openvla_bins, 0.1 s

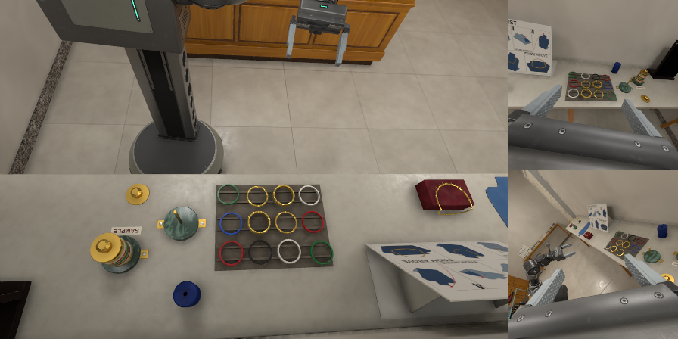R -309 -325 413, 83 46 33, -47 88 -5, 110. L 144 -272 644, -16 99 -1, -99 -16 0, 110. Base. Camera 765, 9 -45 -89

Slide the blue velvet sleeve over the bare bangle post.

128 128 128 128 128 128 255 131 137 130 130 129 128 204 128 128 128
